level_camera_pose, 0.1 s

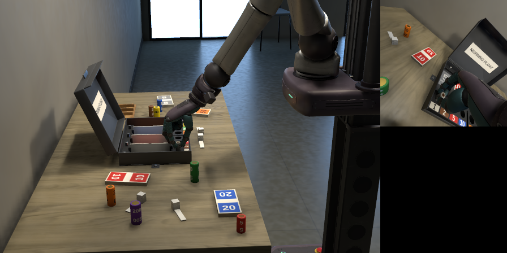R -44 608 1395, -2 100 0, -100 -2 -3, 8, tips 15 35 124, 23 56 126, 6 59 125, -10 43 56, -22 42 51. Base. Camera 671, -1 37 93, 100 1 0
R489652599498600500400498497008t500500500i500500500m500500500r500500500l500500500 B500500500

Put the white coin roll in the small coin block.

R489655599498600500400498497000t501509498i499495498m500495498l501500501
